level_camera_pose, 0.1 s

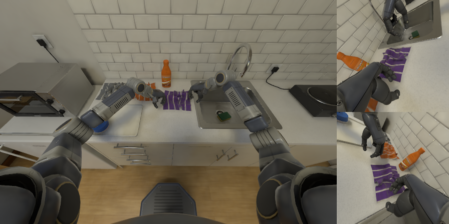R 164 504 502, 0 100 0, -68 0 73, 31, tips 15 24 124, 24 70 125, 6 70 125, -10 40 66, -22 39 60. L -57 542 487, 0 100 0, -73 0 -68, 30, tips 15 -24 124, 23 -69 126, 6 -70 126, -10 -40 66, -21 -39 60. Base. Head 0 52. Camera 1540, 0 79 62, 100 0 0
R541626375500600500432500573031t500500500i500500500m500500500r500500500l500500500 L486635372500600500427500432030t500500500i500500500m500500500r500500500l500500500 B500500500 E500500

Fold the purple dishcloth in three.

R539633377500600500425500566031t500499500i500500499r500501500 L490638376500600500423500436030
